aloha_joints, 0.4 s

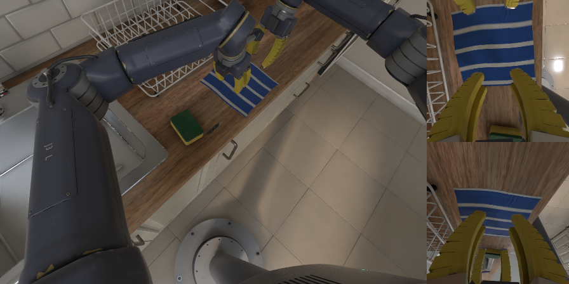R joints 81 16 -84 54 -116 109 -129, 712 -92 969, -21 23 -95, -75 -66 0, 47. L joints 70 23 -74 100 -145 102 -8, 617 16 968, 20 -23 -95, -75 -66 0, 48. Camera 176 185 1495, 40 -15 -91, -11 -99 11
[1.229, 0.408, -1.295, 1.749, -2.539, 1.773, -0.131, 0.44, 1.419, 0.284, -1.466, 0.950, -2.021, 1.895, -2.250, 0.43]

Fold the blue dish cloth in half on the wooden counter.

[1.216, 0.411, -1.296, 1.745, -2.540, 1.758, -0.135, 0.43, 1.409, 0.281, -1.467, 0.943, -2.021, 1.884, -2.251, 0.42]
